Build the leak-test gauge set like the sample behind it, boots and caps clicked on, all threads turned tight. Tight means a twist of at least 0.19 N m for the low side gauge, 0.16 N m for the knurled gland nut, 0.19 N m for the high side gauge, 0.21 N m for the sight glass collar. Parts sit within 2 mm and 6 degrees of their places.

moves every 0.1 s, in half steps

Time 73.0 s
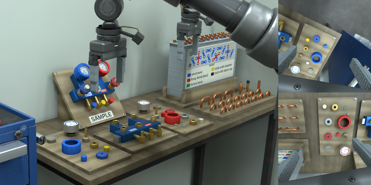C517 R551591664500600500447500415110e612507665 L485590553500600500448500415110e506506496

hold
B505500499
B516500496
B532500493
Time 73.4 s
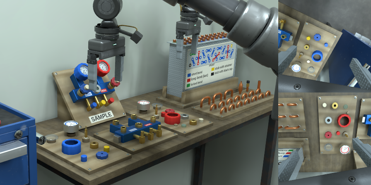C517 R550590666500600500447500415110e610507667 L482589555500600500447500415110e504506498

B546500490
B554499488
B557499487
B553499489
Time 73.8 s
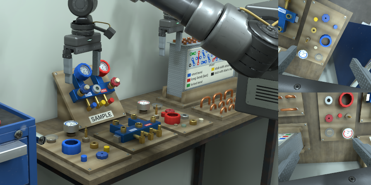C517 R534592682500600500444500417110e597507679 L463590574500600500444500417110e485506514

B543500492
B529500494
hold
hold
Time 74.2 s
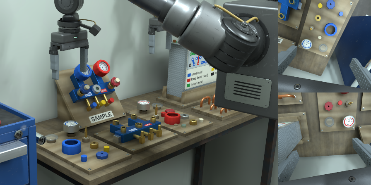C517 R528592689501600500443500418110e589507686 L455591582501600500443500418110e474506524

hold
hold
hold
hold
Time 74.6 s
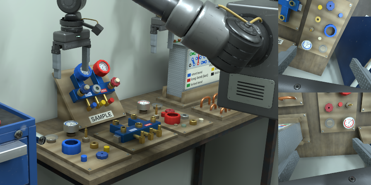C517 R529591689500600500443500418110e589507686 L456590581500600500443500418110e474506523

hold
hold
hold
hold
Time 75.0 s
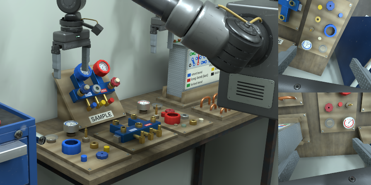C517 R529591688500600500443500418110e589507686 L456590581500600500443500418110e474506523

hold
R497506499500474500500 L498508504500502500500
R497510495500446500497 L500514507500504500495
R494516490500416500500 L500526514500508500500
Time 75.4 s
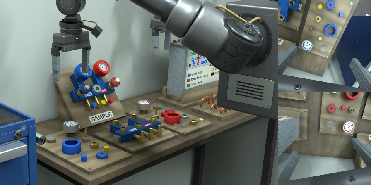C517 R528593688500600500465500406107e589507686 L456592582500600500441500419110e474507524

R491520487500396500500 L497534521500510500487
R489528486500386500494 L495544525500510500500
R488532484500384500488e483512496 L494550528500510500491
R488534481500384500500e482522502 L497552528500510500500
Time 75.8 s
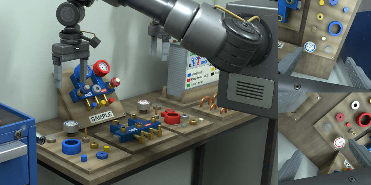C517 R526599685500600500544500410095e585508685 L455601587501600500435500424088e473512530

R486532483500382500494e484522501 L496552531500510500492
R486532483500382500500e481524500 L496552531501510502500
R486534483500382500494e482522497 L495554529501510502492
R486534483500382500500e483524499 L495552529500510500500e497546533
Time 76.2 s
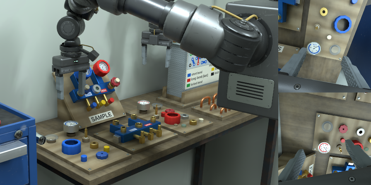C517 R523606681500600500596500473083e581513685 L454613594500600500430500428072e472519537

R488534481500384500494e482522497 L497554528500510500491e497550533
R486532483500384500500e482522497 L497552528500510500500
R486534483500384500495e482518495 L497554528500510500500
R486534483500384500500e482520495 L495554529501510502500
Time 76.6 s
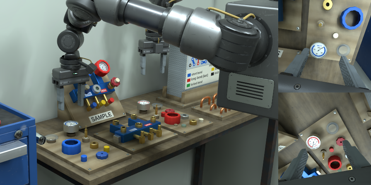C517 R520613678500600500585500553072e577517684 L453624600501600499425500434063e473529545

R489534483500384500494e482520495 L496552527501510502500
R488534481498382501500e483524496 L496544524500510500500
R486534483500382500496e481522493 L497538518500510500500
R488532484500382500500e481522493 L499528513500508500500
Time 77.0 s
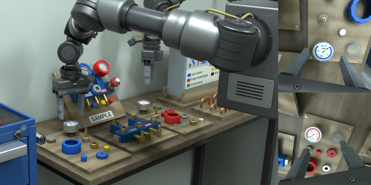C517 R518620674500600500518500598062e573522682 L452633604500600499421500439063e475536552

R488532484500384500500e481524493 L500518507503506501500
R488534481498384501500e481526493 L499508503
R488536481500382500500e480528491
R488534484500382500500e483526492
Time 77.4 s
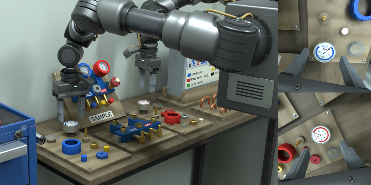C517 R515627671500600500439500579062e569527681 L452634605500600501419501441063e475538552

R489534486500384500500e483526492
R490530488498384501500e485518491
R492526488498386501500e485506488
R496516493500404500500e487500487
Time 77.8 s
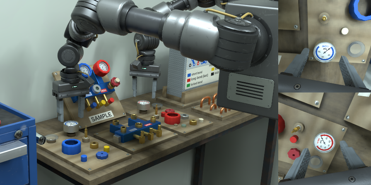C517 R513633668500600500400500510062e566531678 L452634605500600501419501441063e475538552

R497510495501426502500e491494489
R499504498500460500500
R500502500500484500500
R500500500
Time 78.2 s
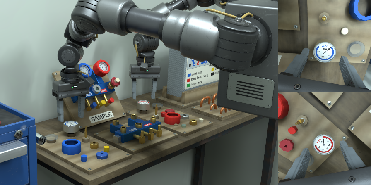C517 R513634668500600500401500484062e564530677 L452634605500600501419501441063e475538552

hold
R502502499
R502514499
R503526498
R503532501
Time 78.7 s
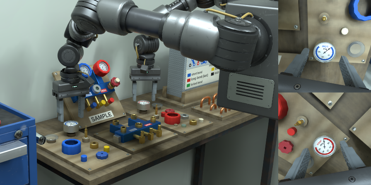C517 R513637667500600500401500484062e564532677 L452634605500600501419501441063e475538552

R500530500
R502522499
R502512499
hold
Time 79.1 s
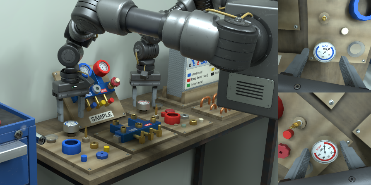C517 R513642668500600500401500484062e563535677 L452634605500600501419501441063e475538552

hold
R500500500500500500481
hold
hold
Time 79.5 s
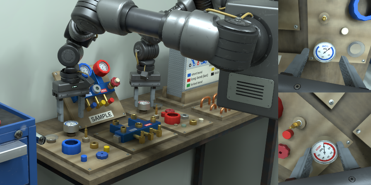C517 R513642668500600500401500484049e563536677 L452634605500600501419501441063e475538552

hold
hold
R500500500500500500493
R500500500500500500504
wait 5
R500484500
R500468496
R494450480
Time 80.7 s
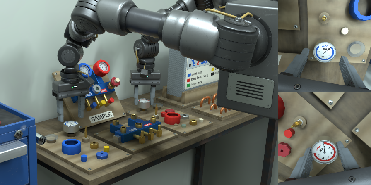C517 R513639668500600500401500484049e564533677 L452634605500600500419501441063e475538552

R490444459
R482448428
R477458405
R473472391
